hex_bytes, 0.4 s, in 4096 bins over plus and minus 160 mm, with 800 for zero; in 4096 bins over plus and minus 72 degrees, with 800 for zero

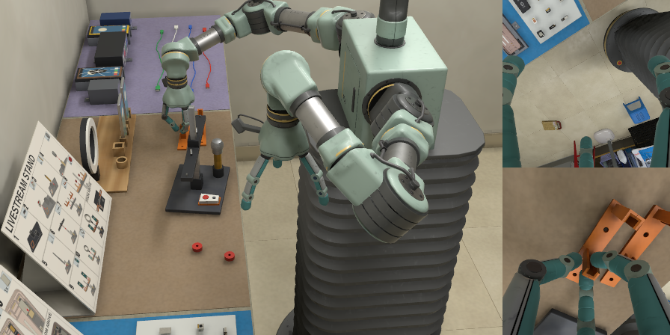R -228 1111 1756, 0 100 0, 100 0 1, 13, tips 0 -14 146, 13 7 147, -12 7 147. L 51 770 1003, 0 100 0, -8 0 100, 142, tips 0 82 147, 71 -41 147, -71 -41 147. Base. Camera 1959, -1 59 81, 100 1 0

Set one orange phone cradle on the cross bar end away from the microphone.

800800800800800800C8E80098A70A62C6F76729D26F867E800800800800800800000800800800800800800800800800800800800
